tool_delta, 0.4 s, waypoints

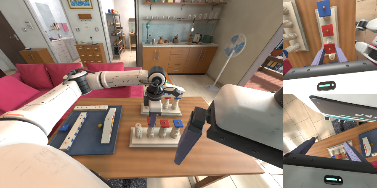R 138 219 41, 0 100 0, -87 0 49, 128. L 54 416 308, 0 100 0, 0 0 -100, 43. Base. Camera 593, 0 61 79, 100 0 0

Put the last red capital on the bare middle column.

R500500500500500499500 L500500503500500500485 B500500500
